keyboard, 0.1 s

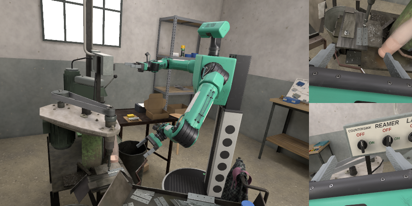R -170 133 1407, -88 -3 -48, -48 -1 88, 110. L -21 616 1073, -75 56 -35, -44 -1 90, 110. Base. Camera 836, 3 27 96, 100 -9 0

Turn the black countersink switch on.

L> a11 f11 s5 i1 l1
